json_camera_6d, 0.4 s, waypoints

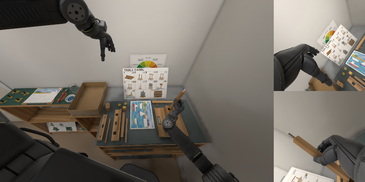R 292 65 660, 0 -85 52, 100 5 7, 15, tips 12 26 105, 17 53 105, 3 52 105, -11 52 102, -23 50 92. L -134 -174 431, 0 69 72, -29 69 -66, 81, tips 13 10 103, 18 -89 104, 3 -90 105, -11 -90 102, -24 -88 86. Base. Head 17 46. Camera 722, 0 -69 -72
{"right": {"position": [0.292, 0.065, 0.660], "rotation": [0.083, -0.521, -0.850, 0.996, 0.047, 0.069], "gripper": 0.015, "thumb": [0.012, 0.026, 0.105], "index": [0.017, 0.053, 0.105], "middle": [0.003, 0.052, 0.105], "ring": [-0.011, 0.052, 0.102], "little": [-0.023, 0.050, 0.092]}, "left": {"position": [-0.134, -0.174, 0.431], "rotation": [0.958, 0.206, -0.197, -0.285, 0.692, -0.663], "gripper": 0.081, "thumb": [0.013, 0.010, 0.103], "index": [0.018, -0.089, 0.104], "middle": [0.003, -0.090, 0.105], "ring": [-0.011, -0.090, 0.102], "little": [-0.024, -0.088, 0.086]}, "base": [0.000, 0.000, 0.000], "head": [0.290, 0.807]}

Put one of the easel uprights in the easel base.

{"right": {"position": [0.289, 0.069, 0.662], "rotation": [0.088, -0.515, -0.853, 0.996, 0.050, 0.072], "gripper": 0.000, "thumb": [0.011, 0.048, 0.096], "index": [0.017, 0.041, 0.101], "middle": [0.004, 0.045, 0.102], "ring": [-0.010, 0.050, 0.101], "little": [-0.022, 0.049, 0.092]}, "left": {"position": [-0.134, -0.175, 0.432], "rotation": [0.958, 0.206, -0.197, -0.285, 0.692, -0.663], "gripper": 0.081, "thumb": [0.013, 0.010, 0.103], "index": [0.018, -0.089, 0.104], "middle": [0.003, -0.090, 0.105], "ring": [-0.011, -0.090, 0.102], "little": [-0.024, -0.088, 0.086]}, "base": [0.000, 0.000, 0.000], "head": [0.290, 0.807]}
